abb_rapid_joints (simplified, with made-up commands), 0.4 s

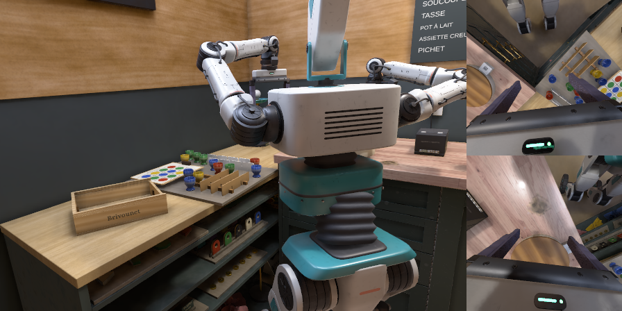R joints 154 79 -132 118 -70 104 -143, 338 -383 214, 0 0 -100, 0 100 0, 128. L joints 128 11 -100 76 -53 98 -116, 440 25 313, 0 0 -100, 0 100 0, 128. Torso joints 327. Base. Camera -729 486 457, 94 -24 -25, -26 -96 -5
T_ROB_R: MoveAbsJ [154.4,78.6,-132.2,117.6,-70.4,103.9,-143.0], v10, fine, tool0;
T_ROB_R: g_MoveTo 128.0;
T_ROB_L: MoveAbsJ [128.3,11.4,-99.9,75.8,-53.4,97.7,-116.3], v10, fine, tool0;
T_ROB_L: g_MoveTo 128.0;
Set_torso [326.7];
Set_base [0.0,0.0,0.0];

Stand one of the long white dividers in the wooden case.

T_ROB_R: MoveAbsJ [154.6,78.9,-132.1,117.9,-70.5,104.1,-142.9], v400, fine, tool0;
T_ROB_L: MoveAbsJ [128.4,11.6,-99.8,76.1,-53.3,97.7,-116.1], v300, fine, tool0;
Set_base [107.6,5.3,5.5];
